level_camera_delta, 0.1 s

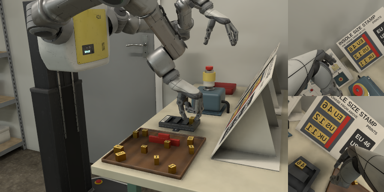R 153 361 960, 0 100 0, 91 0 -42, 13, tips 15 30 134, 17 72 136, 7 47 78, -11 44 70. L 322 131 1254, 0 100 0, -88 0 47, 104, tips 9 10 133, 25 -112 135, 6 -113 135, -11 -113 131. Base. Camera 435, -1 28 96, 100 4 0

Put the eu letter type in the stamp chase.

R488504444500496500501t500500500i500500500m500500501r500499501 L500500500500500500500 B500500500
